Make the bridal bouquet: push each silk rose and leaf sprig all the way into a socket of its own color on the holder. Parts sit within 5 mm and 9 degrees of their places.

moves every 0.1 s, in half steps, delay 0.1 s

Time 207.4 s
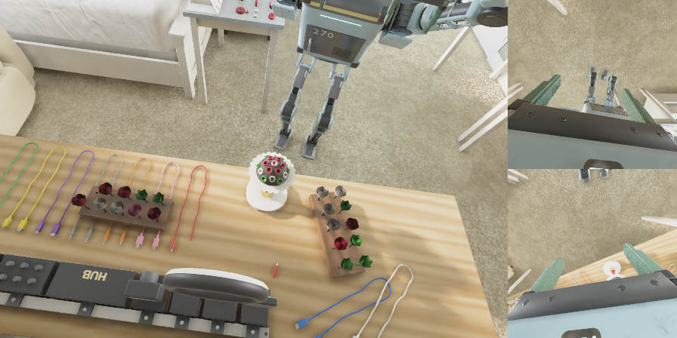C559 R537603460500600501594500466110e502585517 L620611451500600501406500533110e688594458

hold
B502500501
B508499503
B516497505
B524495507
B532494510
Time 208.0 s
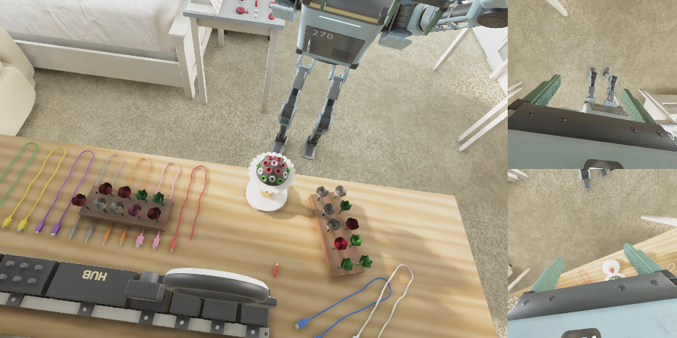C559 R536603456500600500594500467110e501585514 L619610448500600500405500532110e687594456

B539493512
B545492515
B551491517
B556490518
B560489519
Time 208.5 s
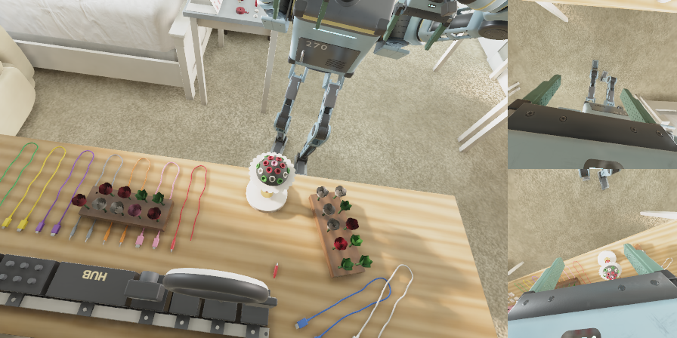C559 R530603431500600500596500472110e492585489 L613611428500600501404500527110e681594440

B564489520
B567489522
B569488522
B570488523
B569488522
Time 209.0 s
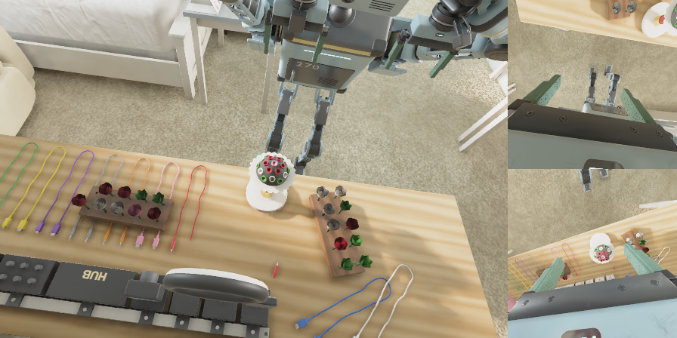C559 R523603392500600501598500479110e481585449 L606611396500600501402500520110e673594415

B568488522
B567489522
B565489521
B561489520
B556490518
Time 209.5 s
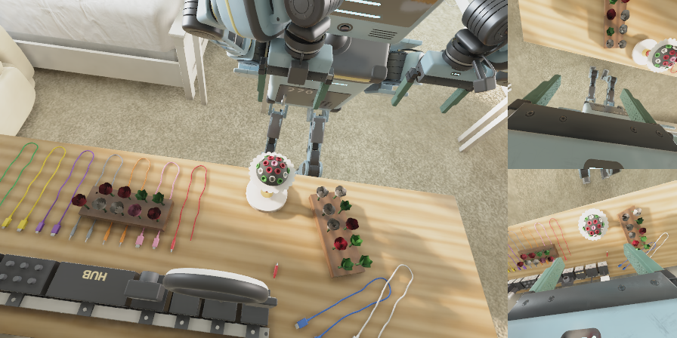C559 R519603353500600501599500488110e473585405 L602611363500600501401500511110e667594388

B551491516
B545492514
B539493513
B532494511
B524496508
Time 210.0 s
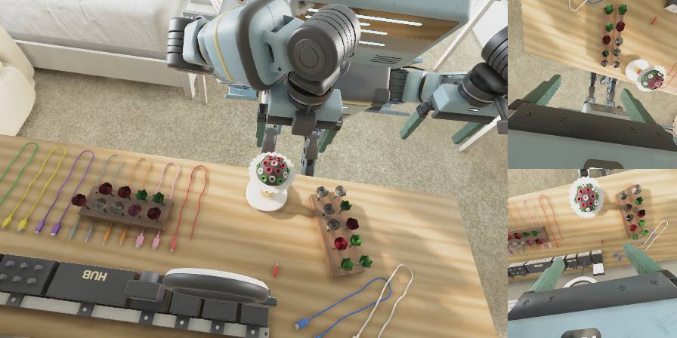C559 R519604326500600501600500493110e469585374 L601611341500600501400500506110e664594368

B516497505
B509498503
hold
hold
hold
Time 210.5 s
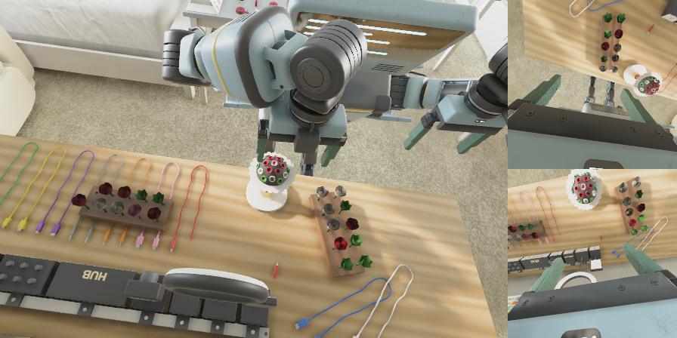C559 R519603319500600501600500495110e468585364 L601611336500600501400500504110e663594362

hold
hold
R513516494500498500460
R529532489499496497460
R546546482498492495460
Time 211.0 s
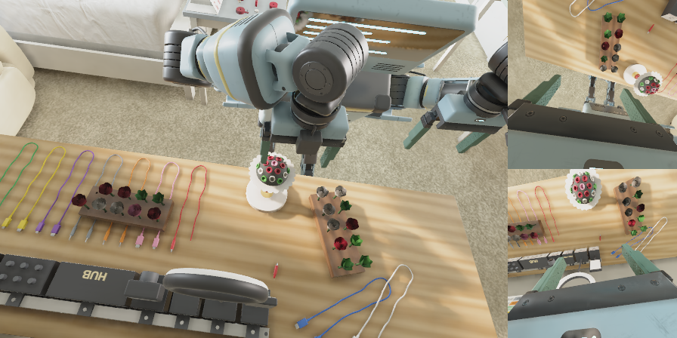C559 R521606319500600501600500496096e469586364 L600611336500600501400500504110e663594362

R557554477494486492462
R567564473489476488500
R574572469484470484500e505530472
R579576468483466483500e506534470
R581578469481464483500e509538467
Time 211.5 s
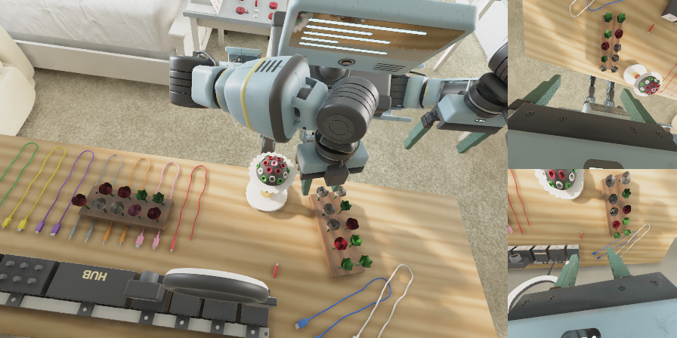C559 R538623311511599493598490516051e471592357 L601611336500600501400500504110e663594362

R581578467480464485500
R580578466478466484500
R579578468477466486500
R579578468475466487500
R579578468475466487500e524546473
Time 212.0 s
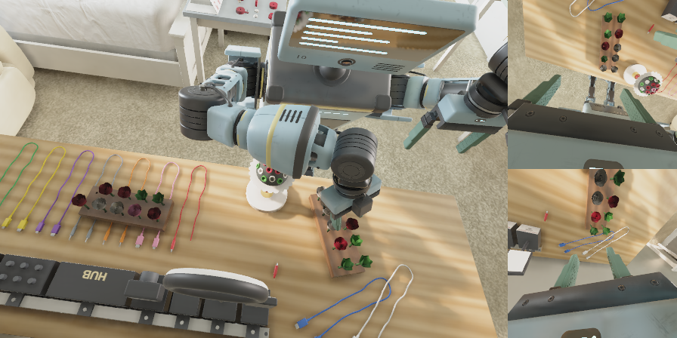C559 R559644303528594480586484549051e475604347 L601611336500600501400500504110e663594362

R579580468475468487500
R576580470472468488500
R574580471470470489500
R569578471471474492500
R562574475477478494500
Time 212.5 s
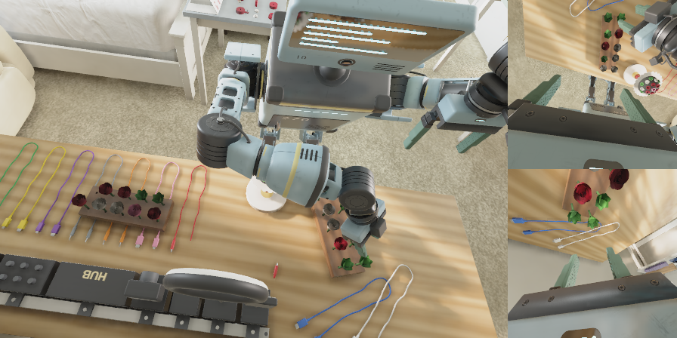C559 R580666294545584469566492575051e483618340 L601611336500600501400500504110e663594362

R550566477483484494500
R538560482489492496500
R525550488
R515540493e520516497
R508524496
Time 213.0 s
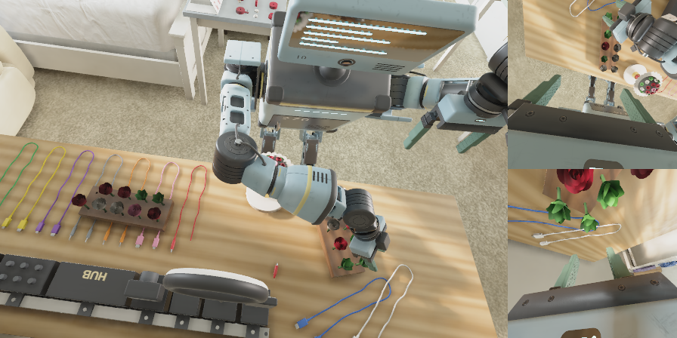C559 R591682289550579465558499581051e492630337 L601611336500600501400500504110e663594362

hold
R498500499500498500500
hold
R500500500500500500500
hold
hold
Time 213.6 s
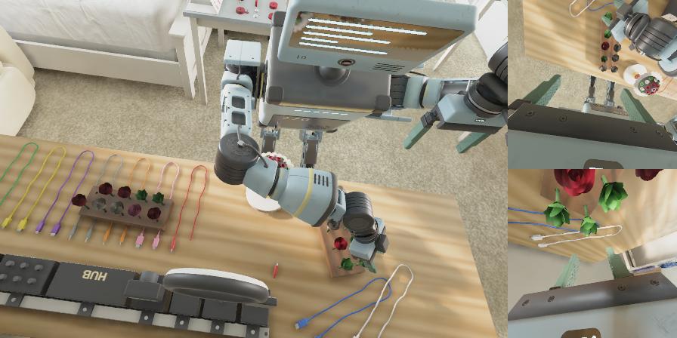C559 R592684289551579465558499582051e493631337 L601611336500600501400500504110e663594362

R499536504
R497568509499500502500
R495568507
R499542502
R499524502
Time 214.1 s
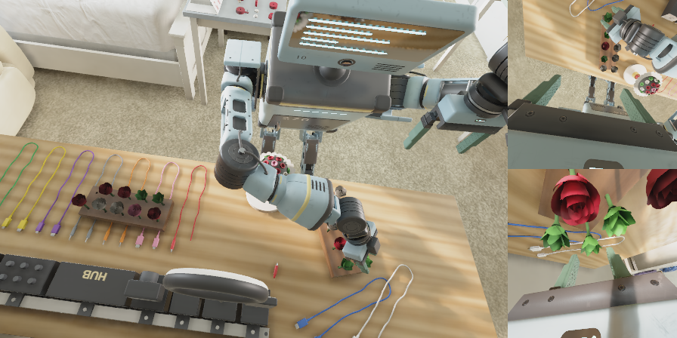C559 R591696290550579464558500582051e493636336 L601611336500600501400500504110e663594362

R499514502500500500480
hold
hold
hold
R500496500
R501480498
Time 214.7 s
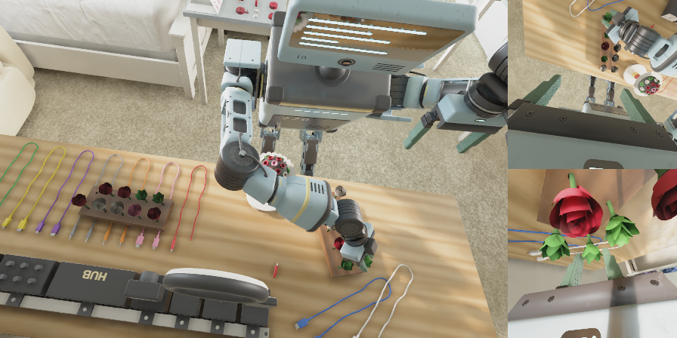C559 R591698291550579464558500582037e493638336 L601611336500600501400500504110e663594362

R501458498 L498504499500500500460
R498436499 L491520497502504501460
R494422500 L484538492503514503460
R482410502504504499500 L477556488506534506463
R465404509511508500500e468442512 L471566486509552512500
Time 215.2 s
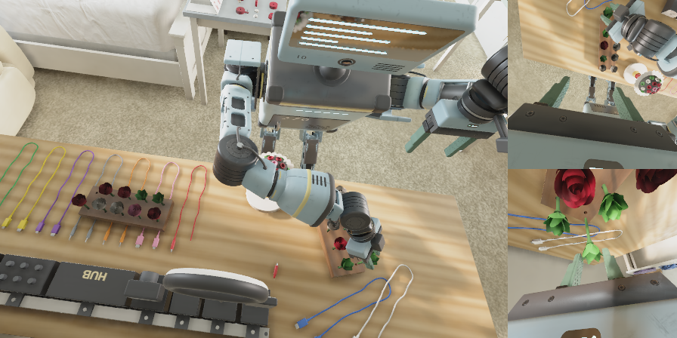C559 R591685290550579464558500581037e492631337 L599615335499600502400499509073e663596360

R440408515527520497500 L467568484509564516500
R421420521542532494500 L467566486508572520500
R404440526551542494500 L469568487507574522500e499554468
R395456529554546498500 L469568487507574524500
R389468533553548500500 L469566487503574527500
